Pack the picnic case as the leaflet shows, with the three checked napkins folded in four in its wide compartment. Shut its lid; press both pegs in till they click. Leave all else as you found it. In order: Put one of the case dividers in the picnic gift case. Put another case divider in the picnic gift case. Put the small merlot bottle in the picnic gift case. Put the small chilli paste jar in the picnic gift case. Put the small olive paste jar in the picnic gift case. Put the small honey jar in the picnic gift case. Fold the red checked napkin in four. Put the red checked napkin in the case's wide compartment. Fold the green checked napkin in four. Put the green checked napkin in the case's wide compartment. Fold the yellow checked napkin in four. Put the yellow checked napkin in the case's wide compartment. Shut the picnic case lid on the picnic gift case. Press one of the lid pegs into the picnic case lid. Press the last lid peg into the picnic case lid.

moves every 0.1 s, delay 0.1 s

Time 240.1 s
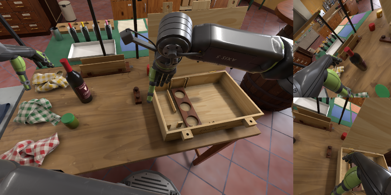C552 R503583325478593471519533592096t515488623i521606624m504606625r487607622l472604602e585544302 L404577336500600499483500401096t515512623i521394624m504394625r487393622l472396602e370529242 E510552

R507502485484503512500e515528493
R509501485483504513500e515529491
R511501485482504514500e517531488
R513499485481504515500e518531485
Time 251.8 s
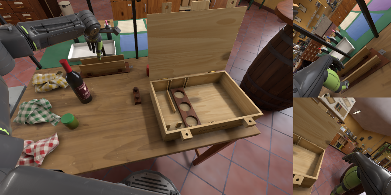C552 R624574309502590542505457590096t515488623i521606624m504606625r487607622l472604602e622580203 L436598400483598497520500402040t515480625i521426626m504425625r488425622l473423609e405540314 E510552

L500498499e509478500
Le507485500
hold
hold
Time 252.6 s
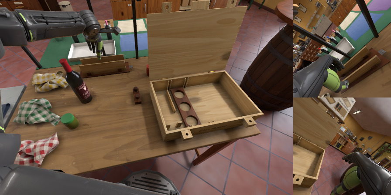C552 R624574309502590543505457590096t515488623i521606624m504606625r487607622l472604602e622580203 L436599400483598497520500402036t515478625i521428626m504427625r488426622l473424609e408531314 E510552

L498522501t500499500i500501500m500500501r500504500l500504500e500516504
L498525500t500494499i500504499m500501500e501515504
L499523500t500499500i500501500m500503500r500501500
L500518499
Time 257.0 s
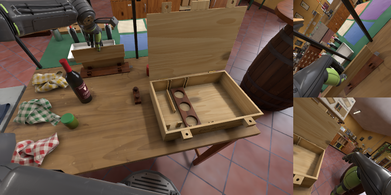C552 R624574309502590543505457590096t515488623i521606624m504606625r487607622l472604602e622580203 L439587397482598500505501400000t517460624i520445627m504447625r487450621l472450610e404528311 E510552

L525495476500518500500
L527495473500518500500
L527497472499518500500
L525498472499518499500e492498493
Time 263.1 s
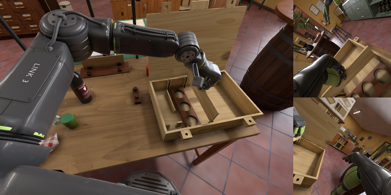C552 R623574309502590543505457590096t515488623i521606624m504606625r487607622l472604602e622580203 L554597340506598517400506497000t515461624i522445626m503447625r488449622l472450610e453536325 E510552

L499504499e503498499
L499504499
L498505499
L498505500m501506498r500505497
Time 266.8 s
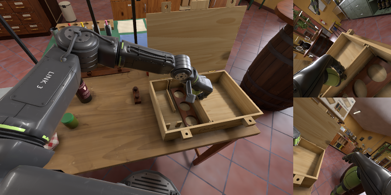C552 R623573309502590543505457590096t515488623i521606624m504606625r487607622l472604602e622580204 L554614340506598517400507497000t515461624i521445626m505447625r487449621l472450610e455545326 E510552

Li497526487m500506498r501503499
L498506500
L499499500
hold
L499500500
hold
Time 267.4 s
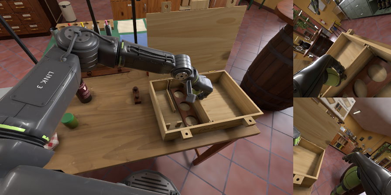C552 R623573309502590543505457590096t515488623i521606624m504606625r487607622l472604602e622580203 L554614340506598517400506497000t515461624i522445626m505446626r488449621l472450610e455545326 E510552

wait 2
Lt496481492i498516493m500504498r500502499
Lt499497499i500503499m500501500r500501500
Lt500502500i501498500m500498500r500498500l500498500
Lt500503500i501496500m500496500r500496500l500496500
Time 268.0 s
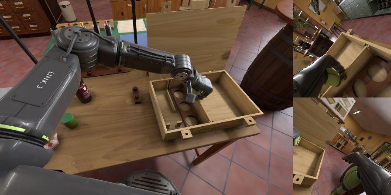C552 R623573309502590543505457590096t515488623i521606624m504606625r487607622l472604602e622580203 L554614340506598517400506497001t515461624i520445626m505446626r488448621l472450610e455545326 E510552

Lt500507500i500491500m500492500r500494500l500491500
Lt500516500i500484499m500487500r500484500l500483500
Lt500512500i500488499m500488500r500487500l500486500
Lt500506500i500495499m499493500l500493500
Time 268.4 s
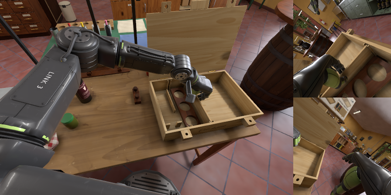C552 R623573309502590543505457590096t515488623i521606624m504606625r487607622l472604602e622580203 L554614340506598517400506497018t515469625i521435626m505438626r488441622l472440610e455545326 E510552

Lr500496500l500494499
hold
hold
hold
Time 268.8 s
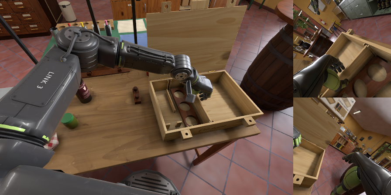C552 R623573309502590543505457590096t515488623i521606624m504606625r487607622l472604602e622580203 L554614340506598517400506497030t516476625i521430625m504431626r488431621l472430609e455545326 E510552

hold
hold
L499489499
L499478499
L498468499500499500500
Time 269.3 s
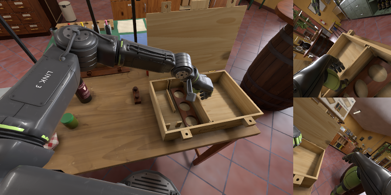C552 R623573309502590543505457590096t515488623i521606624m504606625r487607622l472604602e622580203 L554611340506598517400506497030t516476625i521430625m504431626r488430621l472428609e454545326 E510552

L495462498500498500500
L483461497500495502500e487472497
L470465495500492503500e478467495
L460472495500492503500e469471494
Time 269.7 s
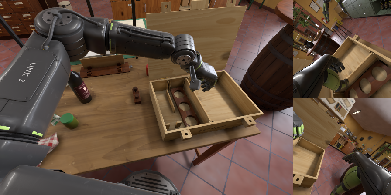C552 R623574309502590543505457590096t515488623i521606624m504606625r487607622l472604602e622580203 L549596339503598517400504491030t516476625i521430625m504431626r488430622l472428609e450536325 E510552

L454479495500492503500e464478493
L452484496500490503500e462481491
L451488497500489502500e462484489
L451492500500487501500
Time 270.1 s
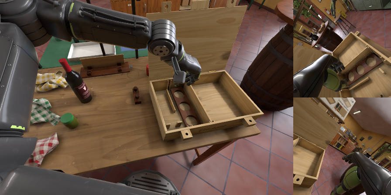C552 R623573309502590543505457590096t515488623i521606624m504606625r487607622l472604602e622580203 L530587337497598517403501477030t516476625i521430625m504431626r488430621l472428609e435524321 E510552

L450494503500486501500
L449495506500486501500
L449496508501486501500e462497483
L450497510501486501500e464497481
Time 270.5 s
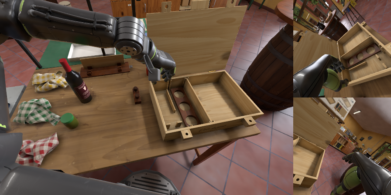C552 R624573309502590543505457590096t515488623i521606624m504606625r487607622l472604602e622580203 L508585339492598517409500457030t516476625i521430625m504431626r488430621l472428609e416522315 E510552

L452496513501485501500
L453497516501484501500
L455497519501484501500
L460497522500483501500
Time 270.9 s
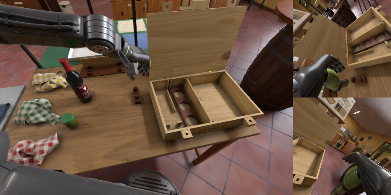C552 R624573309502590543505457590096t515488623i521606624m504606625r487607622l472604602e623580203 L487584345488598516422501438030t516476625i521430625m504431626r488430621l472428609e401523307 E510552

L466496525500482501500
L470496529500482501500e496499496
L472496532500482501500e499497498
L472496535501482501500e502499501
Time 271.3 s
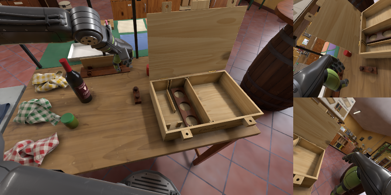C552 R624573309502590543505457590096t515488623i521606624m504606625r487607622l472604602e623580203 L472582357483598512441500419030t516476625i521430625m504431626r488430621l472428609e395524303 E510552

L473497537501482500500e504500504
L473497538500483500500e507499506
L473497539500483501500
L473498540501482501500
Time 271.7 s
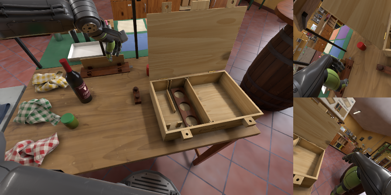C552 R624573309502590543505457590096t515488623i521606624m504606625r487607622l472604602e623580203 L461581373480598507465499406030t516476625i521430625m504431626r488430621l472428609e397524304 E510552

L474499540501482500500
L472500540501483500500
L471501540501485501500
L471503540500487501500e520505514
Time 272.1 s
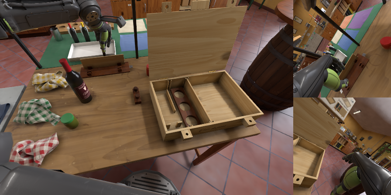C552 R624573309502590543505457590096t515488623i521606624m504606625r487607622l472604602e622580203 L448581391478598502491500400030t516476625i521430625m504431626r488430621l472428609e403526309 E510552

L472506540500487500500e524507516
L473509540501486500500
L475513536501486500500
L481519525501489500500
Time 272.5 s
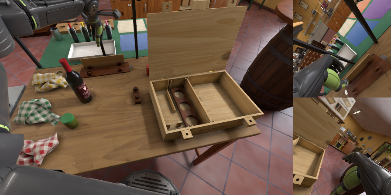C552 R624573309502590543505457590096t515488623i521606624m504606625r487607622l472604602e623580203 L436585409478597496512499401030t516475625i521430625m504431626r488430621l472428609e413529316 E510552

L489523513501494500500
L494522505501497500500
L496517501
L498509500
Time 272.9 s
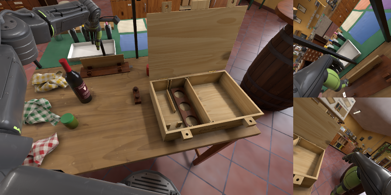C552 R624573309502590543505457590096t515488623i521606624m504606625r487607622l472604602e622580203 L432594414478598495521500402030t516475625i521430625m504431626r488430621l472428609e420537321 E510552

hold
hold
L500499499
L500500499
L499503500
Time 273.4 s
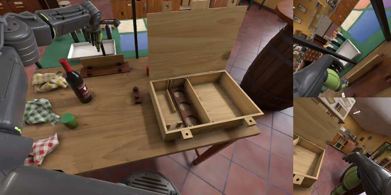C552 R624573309502590543505457590096t515488623i521606624m504606625r487607622l472604602e622580203 L432596414478598495521500402030t516475625i521430625m504431626r488430621l472428609e420538321 E510552

L499508500
L500514501
L500518502
L499520501e506508504
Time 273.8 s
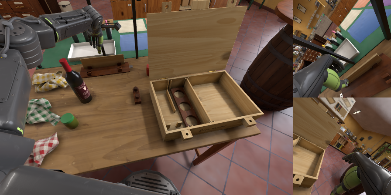C552 R624573309502590543505457590096t515488623i521606624m504606625r487607622l472604602e622580203 L432601415478598495521500402030t516475625i521430625m504431626r488430621l472428609e420540322 E510552

L499521500
L499520499
L499519499
L499515499
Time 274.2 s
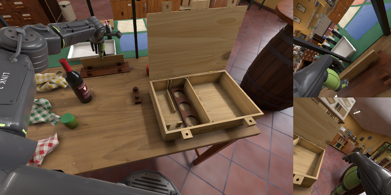C552 R624573309502590543505457590096t515488623i521606624m504606625r487607622l472604602e622580203 L432610415478598495521500402030t516475625i521430625m504431626r488430621l472428609e422544322 E510552

L499509499
L499503499
hold
hold
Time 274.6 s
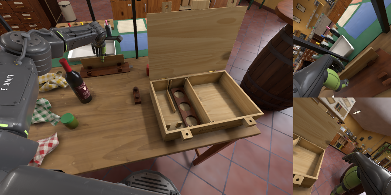C552 R624573309502590543505457590096t515488623i521606624m504606625r487607622l472604602e622580203 L432614415478598495521500402030t516475625i521430625m504431626r488430621l472428609e423547323 E510552

Lt499494500i500505500m500506500r500505500l501506500
hold
Lt500494500i500505500m500506500r500505500
Lt500495500i500505500m500506500r500505500l500504500
Lt500495500i500505500m500506500r500505500l500504500
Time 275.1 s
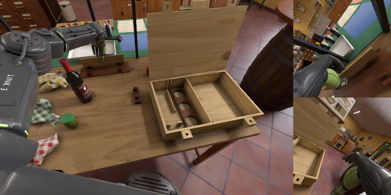C552 R624573309502590543505457590096t515488623i521606624m504606625r487607622l472604602e622580203 L432614415478598495521500402018t515469625i521435625m504437626r488436622l473434609e423547323 E510552

Lt500495500i500505500m500506500r500505500l500504500
Lt500495500i500505500m500506500r500505500l500504500
Lt500495500i500505500m500506500r500505500l500504500
Lt500495500i500505500m500506499r500505500l500504500
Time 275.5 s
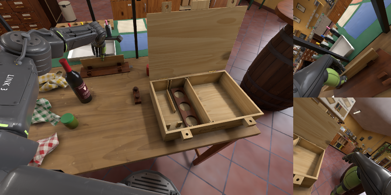C552 R624573309502590543505457590096t515488623i521606624m504606625r487607622l472604602e622580203 L432614415478598495521500402006t515464625i521442626m504444626r488442622l473439609e423547323 E510552

Lt500499500i500506500m500501499r500505500l500504500
Lt500500499i500506500r500505500l500504500
Lt501483494i499506497m501506497r500506500l500508500
Lt503469487i498511494m501510496r500503499
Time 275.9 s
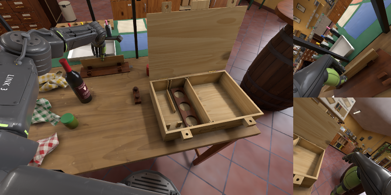C552 R624573309502590543505457590096t515488623i521606624m504606625r487607622l472604602e622580203 L432614415478598495521500402004t515465625i522447626m504446626r488448622l472444609e423547323 E510552

Lt505460480i498516491m501511495r501505498
Lr501507497
Lt505463481m500512494r501507497
hold
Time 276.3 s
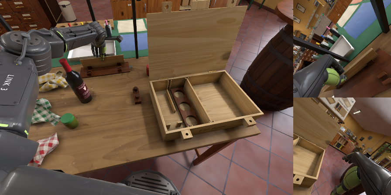C552 R624573309502590543505457590096t515488623i521606624m504606625r487607622l472604602e622580203 L432614415478597495520500402000t515462625i518447625m505447626r487447623l472450609e423547323 E510552

hold
L499490499
L499481499
L499476499
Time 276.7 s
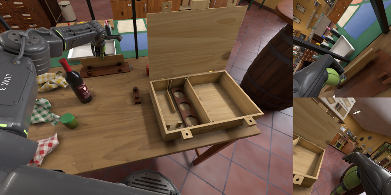C552 R624573309502590542505457590096t515488623i521606624m504606625r487607622l472604602e622580203 L432611415478597495520500402000t514462625i517447625m502447626r487448622l472450609e422546322 E510552

L499478499
L499485500
Lt502467482i503522489r500502499
hold
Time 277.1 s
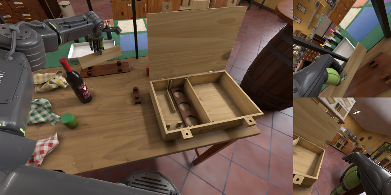C552 R624573309502590543505457590096t515488623i521606624m504606625r487607622l472604602e622580203 L432604415478598495521500402000t517459624i517443626m502448625r488453620l472450609e421543322 E510552

Lt500468483i502524489
L499497499
L500489498
L500479498t498468483i498522490
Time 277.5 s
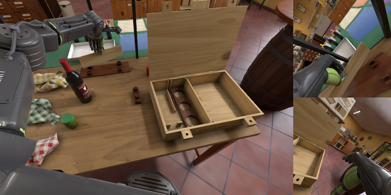C552 R624573309502590543505457590096t515488623i521606624m504606625r487607622l472604602e622580203 L432604415478598495521500402000t518459624i522443626m502448626r487451621l472450609e421542322 E510552

L500468497
L500464495500501500500e497481496
L504470491500507500500t496468483m502511494e489481492
L508480484500513500500e479484489
